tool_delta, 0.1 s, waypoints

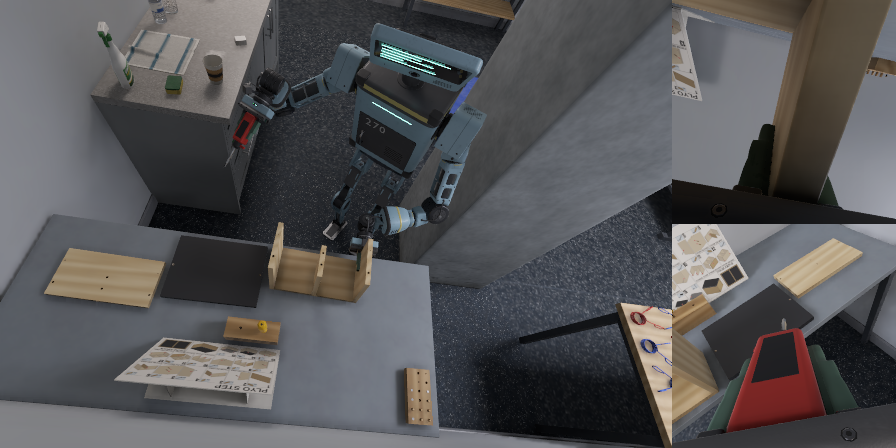R -198 900 845, -44 58 -68, -84 0 55, 42. L 290 1189 463, -12 4 -99, 99 0 -12, 18. Base. Camera 2058, 13 87 48, 99 -15 0

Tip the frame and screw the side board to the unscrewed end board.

R500499499499501499490 L501500499500500501526 B500499500
